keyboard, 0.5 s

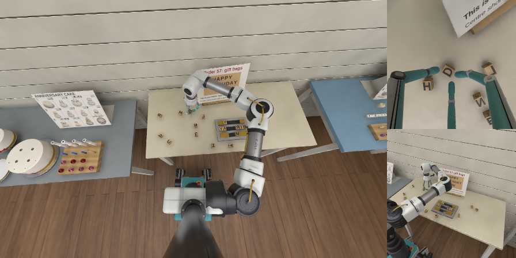R -23 872 479, -4 100 6, 56 7 -83, 33, tips 0 -38 200, 13 8 200, -13 8 199. Base. Camera 921, 0 93 36, 100 0 0

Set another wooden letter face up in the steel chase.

> d1 f24
